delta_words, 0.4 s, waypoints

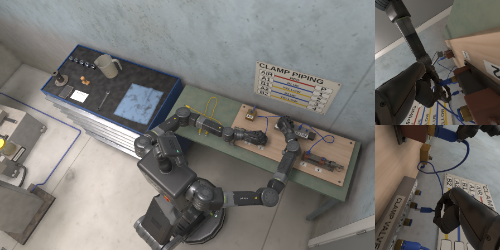R 358 1487 780, 52 33 79, -77 -21 60, 0, tips 17 41 106, 20 49 108, 7 45 62, -10 43 56, -22 42 50. L 215 1495 694, 85 17 49, -51 11 85, 0, tips 17 -42 108, 19 -55 109, 6 -45 63, -10 -43 56, -22 -42 51. Base. Camera 1594, -15 87 46, 99 16 0

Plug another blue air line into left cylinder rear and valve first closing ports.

R down 13 tipaway 0 open 1t502512493i502489492m500500500r500500500l500500500 L down 16 tipleft 1t505477482i505522483m500500500r499500500l500500500 B500500500
